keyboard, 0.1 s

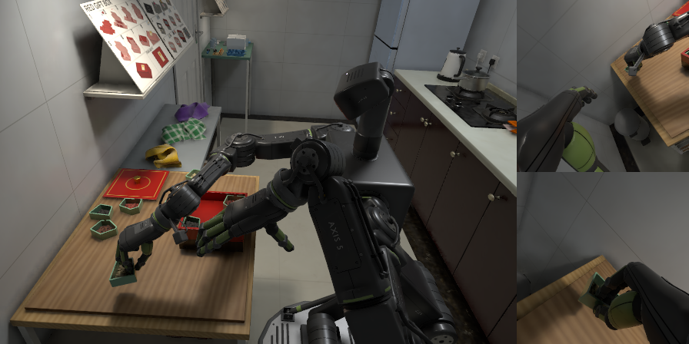R -287 689 613, -18 98 -5, -93 -19 -32, 0, tips 15 39 124, 23 52 125, 6 53 125, -10 41 61, -21 40 55. L -2 455 456, 1 100 -1, 100 -1 -4, 96, tips 15 30 113, 21 -123 113, 4 -124 114, -12 -124 110, -29 -119 91. Base. Camera 798, 2 54 84, 100 -4 0

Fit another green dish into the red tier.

R> d9 r7 w21 ring 0 0 -1 little 0 0 -2
